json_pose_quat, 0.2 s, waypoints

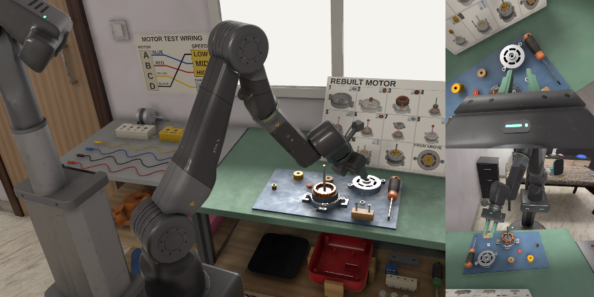R 583 -307 110, 59 -21 -78, -39 -92 -4, 28. Base. Camera -550 -576 813, 75 48 -45, 48 -87 -13
{"arm": {"position": [0.583, -0.307, 0.110], "rotation": [0.046, 0.922, -0.194, 0.332], "gripper": 0.028}, "base": [0.000, 0.000, 0.000]}

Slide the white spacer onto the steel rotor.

{"arm": {"position": [0.579, -0.315, 0.093], "rotation": [0.033, 0.919, -0.146, 0.364]}}
